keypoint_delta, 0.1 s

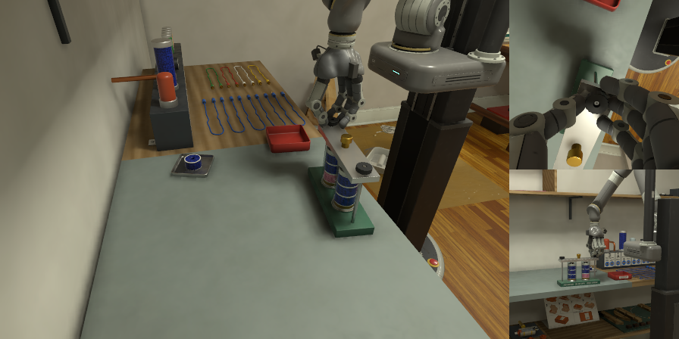R 193 357 764, 0 100 0, 92 0 38, 29, tips 0 -23 175, 30 16 176, 0 29 179, -30 15 176. Base. Camera 548, -1 56 83, 100 1 0

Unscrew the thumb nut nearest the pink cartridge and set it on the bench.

R501501501490500511511500487t500496500i500506501m500504500r500506501 B500500500
